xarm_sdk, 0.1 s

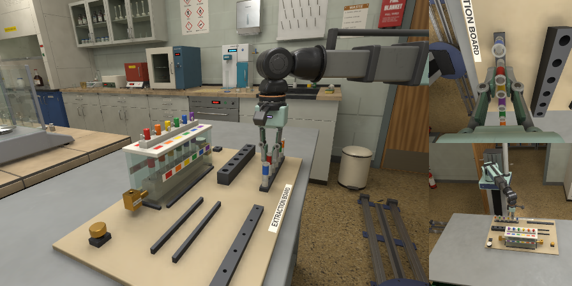R 591 324 960, -1 1 -100, 100 2 -1, 14. Base. Camera 457 888 1193, 44 -84 -32, -89 -45 -3
arm.set_servo_cartesian([590.7, 323.8, 959.7, -179.7, -0.4, 90.9])
arm.set_gripper_position(127)
base.move(0.0, 0.0, 0.0)

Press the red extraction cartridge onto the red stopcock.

arm.set_servo_cartesian([610.9, 340.7, 1012.3, -179.7, -0.4, 90.9])
arm.set_gripper_position(0)
base.move(0.0, -0.2, 0.0)
